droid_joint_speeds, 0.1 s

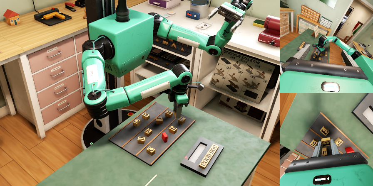R joints 85 43 -75 104 -90 103 8, 574 -207 80, -2 0 -100, 79 -62 -1, 29. L joints 74 22 -18 91 -70 85 -7, 582 94 425, -3 -98 -22, -97 -3 25, 110. Torso joints 493. Base. Camera 1127 -1151 959, -52 63 -58, 77 64 0

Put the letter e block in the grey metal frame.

[0.28, -0.25, -0.30, -0.95, 0.01, -0.12, -1.81, 0.82, 0.08, -0.02, -0.01, -0.06, 0.01, 0.02, 0.03, 0.00, -0.034, 0.000, 0.000, 0.00]
